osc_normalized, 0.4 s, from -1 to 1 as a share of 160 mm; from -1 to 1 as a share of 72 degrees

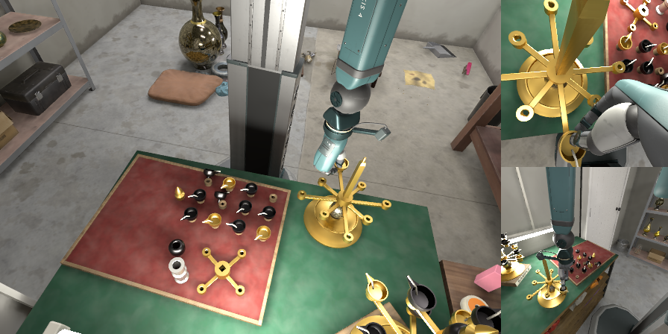R 310 326 130, -48 37 -80, 64 -48 -60, 0, tips 15 40 125, 16 55 126, 6 44 69. Base. Camera 844 251 700, -61 -19 -77, -33 94 3

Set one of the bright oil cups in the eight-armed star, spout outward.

[0.002, -0.002, -0.003, 0.000, 0.000, 0.000, 0.95, -0.005, -0.059, 0.007, -0.007, 0.053, 0.006, 0.000, 0.000, 0.000, 0.000, 0.000, 0.000]
